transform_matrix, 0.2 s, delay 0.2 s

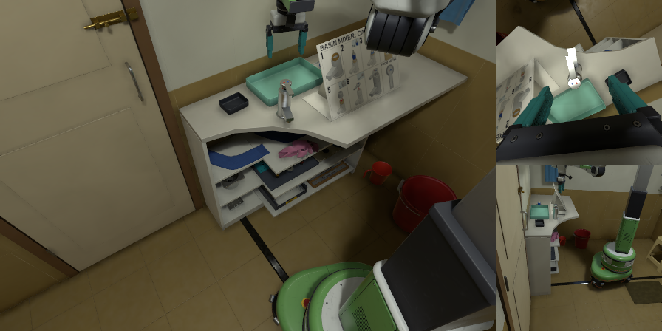R 640 143 1120, 0 0 -100, 0 100 0, 94. Base. Camera -201 390 1587, 64 -8 -77, -17 -98 -4
matrix: -1.000 -0.001 -0.001 0.640 -0.001 1.000 0.001 0.143 0.001 0.001 -1.000 1.120; gripper: 0.094
base: 0.000 0.000 0.000

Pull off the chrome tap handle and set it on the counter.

matrix: -1.000 0.000 0.010 0.628 0.000 1.000 0.007 0.136 -0.010 0.007 -1.000 1.128
base: 0.029 -0.062 0.057
